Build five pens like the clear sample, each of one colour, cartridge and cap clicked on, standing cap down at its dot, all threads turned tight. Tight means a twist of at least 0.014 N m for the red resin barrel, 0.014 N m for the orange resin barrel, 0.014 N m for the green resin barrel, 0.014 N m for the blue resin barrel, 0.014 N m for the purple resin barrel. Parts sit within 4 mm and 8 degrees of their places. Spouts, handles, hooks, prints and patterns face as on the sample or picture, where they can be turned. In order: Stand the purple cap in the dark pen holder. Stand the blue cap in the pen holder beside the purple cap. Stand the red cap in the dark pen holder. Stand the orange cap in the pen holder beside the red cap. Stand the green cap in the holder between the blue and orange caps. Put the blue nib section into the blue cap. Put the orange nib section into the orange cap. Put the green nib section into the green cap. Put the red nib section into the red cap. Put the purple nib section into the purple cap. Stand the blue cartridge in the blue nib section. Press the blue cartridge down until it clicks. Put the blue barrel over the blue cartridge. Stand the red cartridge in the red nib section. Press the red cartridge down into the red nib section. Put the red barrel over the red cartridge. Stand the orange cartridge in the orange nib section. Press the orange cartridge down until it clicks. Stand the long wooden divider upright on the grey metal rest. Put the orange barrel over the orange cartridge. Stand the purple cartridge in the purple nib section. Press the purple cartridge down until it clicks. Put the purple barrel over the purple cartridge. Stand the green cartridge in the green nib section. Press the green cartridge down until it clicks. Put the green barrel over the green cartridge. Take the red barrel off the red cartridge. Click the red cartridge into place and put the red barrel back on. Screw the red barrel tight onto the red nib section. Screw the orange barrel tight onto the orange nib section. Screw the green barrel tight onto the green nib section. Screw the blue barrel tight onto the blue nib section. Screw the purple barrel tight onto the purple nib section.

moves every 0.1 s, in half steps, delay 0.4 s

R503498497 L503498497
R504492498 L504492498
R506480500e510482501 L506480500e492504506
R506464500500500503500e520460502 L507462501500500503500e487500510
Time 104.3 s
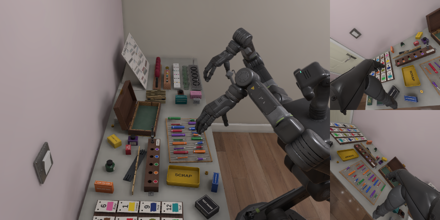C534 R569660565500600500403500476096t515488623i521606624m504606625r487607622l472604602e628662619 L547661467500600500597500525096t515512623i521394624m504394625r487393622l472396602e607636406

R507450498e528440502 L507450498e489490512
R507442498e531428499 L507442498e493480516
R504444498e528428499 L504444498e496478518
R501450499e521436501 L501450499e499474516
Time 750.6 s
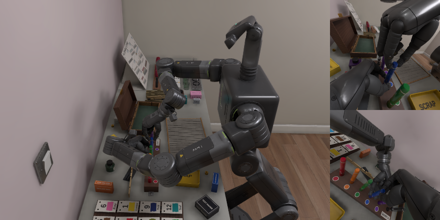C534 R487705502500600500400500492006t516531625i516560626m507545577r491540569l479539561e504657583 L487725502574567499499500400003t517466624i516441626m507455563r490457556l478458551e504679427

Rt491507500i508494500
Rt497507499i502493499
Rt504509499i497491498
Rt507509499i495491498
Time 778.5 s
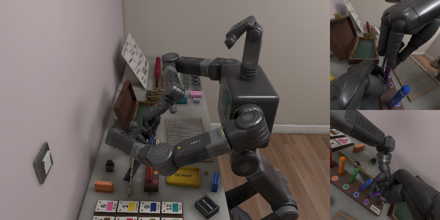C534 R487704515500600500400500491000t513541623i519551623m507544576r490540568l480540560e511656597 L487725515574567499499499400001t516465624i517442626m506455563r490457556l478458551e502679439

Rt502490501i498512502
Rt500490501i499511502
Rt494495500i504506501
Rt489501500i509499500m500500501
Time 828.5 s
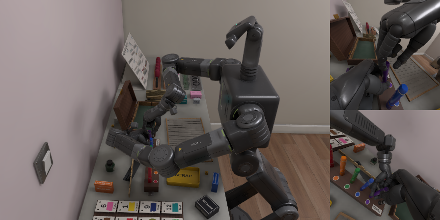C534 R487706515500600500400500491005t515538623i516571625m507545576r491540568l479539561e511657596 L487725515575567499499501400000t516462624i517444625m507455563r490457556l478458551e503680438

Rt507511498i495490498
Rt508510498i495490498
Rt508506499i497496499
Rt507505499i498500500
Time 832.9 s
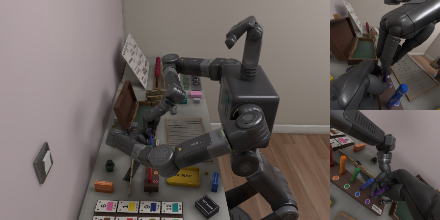C534 R488706515500600500400500492000t506547623i525560624m507545576r491540568l479539561e511657596 L487725515575567499499501400000t516462624i517445625m507455563r490457556l478458551e503680438

Rt504504497i497500500
Rt504504497i496500500
Rt504504497
Ri497499499
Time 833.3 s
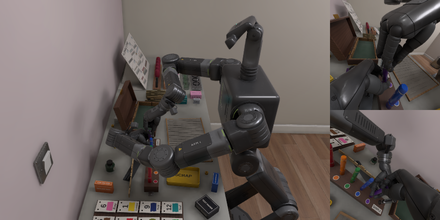C534 R488706515500600500400500491000t513549623i522557623m507545576r491540568l479539561e511657596 L488725515575567499499501400000t517461624i516445624m507455563r490457556l478458551e503680438

Rt505504498
Rt503494502i497509502
Rt503492502i497511502
Rt503491501i497513502 Lt499494497i501509497
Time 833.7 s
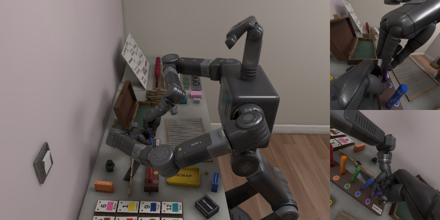C534 R488706515500600500400500491000t514549621i518558623m507545576r491540568l479539561e511657596 L488725515575567499499501400000t517460623i516444625m507455563r490457556l478458551e503680438

Rt499493500i499511501
Rt493497500i505506500
Rt488501500i511499500
R501500499t487505500i512495500
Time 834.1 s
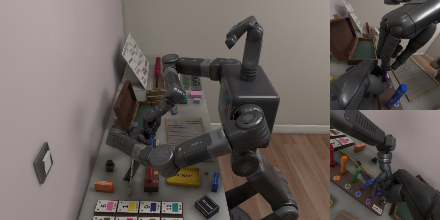C534 R488706514500600499400500491000t517542623i515565625m507545576r491540568l479539561e511657596 L488725515575567499499501400000t517460623i516444625m507455563r490457556l478458551e503680439

Rt492507500i508494500
Rt500509499i501492499
Rt506511498i496490498
Rt509511498i495490498
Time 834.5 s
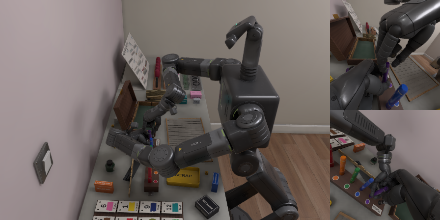C534 R488706515500600500400500492002t506540623i525569625m507545576r491540568l479539561e511657596 L488725515575567499498501400000t517461623i516445624m507455563r490457556l478458551e503680438

Rt508506499i496495499
Rt507504499i498499500
Rt506504498i498501500
Rt506504498i498501500
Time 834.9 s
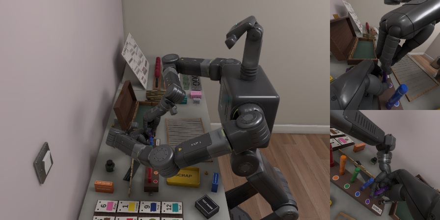C534 R488706515500600500400500491000t507548623i524558623m507545576r491540568l479539561e511657596 L488725515575567499498501400000t517461623i516445624m507455563r490457556l478458551e503680438

Rt505504497i497500499
Rt504504497i496500499
Rt504504497
Ri497499500
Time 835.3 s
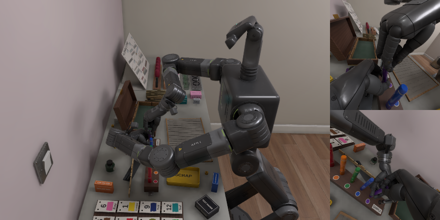C534 R488706515500600500400500491000t514549622i521557623m507545576r491540568l479539561e511657596 L488725515575567499499501400000t517461623i516445624m507455563r490457556l478458551e503680438

Lt498493498
Rt503493502i497510503
Rt503491501i497513502
Rt503491501
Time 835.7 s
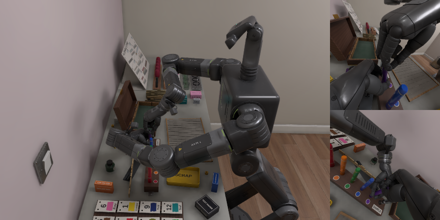C534 R488706514500600499400500491000t515549621i517558623m507545576r491540568l479539561e511657596 L488725515575567499499501400000t517461623i516445625m507455563r490457556l478458551e503680439

Rt496494501i502511501
Rt490499500i509503500
Rt486504500i512497500
Rt489507500i510494500
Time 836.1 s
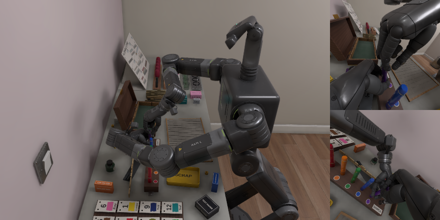C534 R488706514500600499400500491000t517541623i515567625m507545576r491540568l479539561e511657596 L488725515575567499499501400000t517460623i516445625m507455563r490457556l478458551e503680439

Rt496508500i503493500
Rt504510499i498491499
Rt509511498i495490498
Rt510507499i496494499
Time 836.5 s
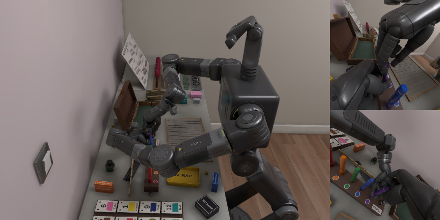C534 R488706515500600500400500492000t504541623i526568625m507545576r491540568l479539561e511657596 L488725515575567499498501400000t517461623i516445625m507455563r490457556l478458551e503680438

hold
Rt506505498i498500500
Rt505505497i498500499
Ri497500499
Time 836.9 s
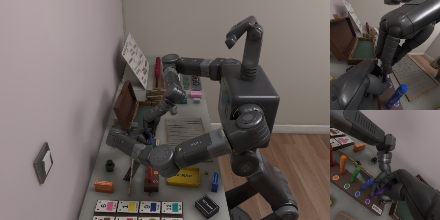C534 R488706515500600500400500491000t509548623i523557624m507546576r491540568l479539561e511657596 L488725515575567499498501400000t517461623i516445624m507455563r490457556l478458551e503680438

Rt504504497i497500499 Lt497493498i502509497
Rt504504497i497499499
Ri497499500
Rt505504498
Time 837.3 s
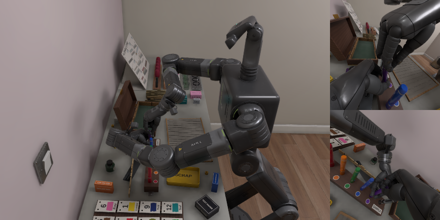C534 R488706515500600500400500491000t515550622i520558623m507545576r491540568l479539561e511657596 L488724515575567499499501400000t517461623i516445624m507455563r490457556l478458551e503680438

Rt503494501i497509502
Rt503491502i497512502
Rt503491501i498513501
Rt498494501i500511501
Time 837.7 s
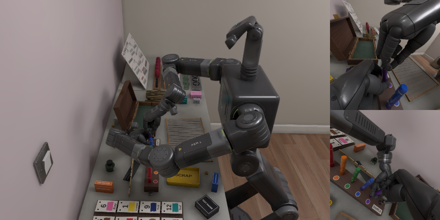C534 R488706514500600499400500491000t515548622i517559623m507545576r491540568l479539561e511657596 L488725515575567499499501400000t517460624i517445625m507455563r490457556l478458551e503680438

Rt492498500i506504500
R501500499t487503500i511497500
Rt487506500i512494500
Rt493507500i506493500
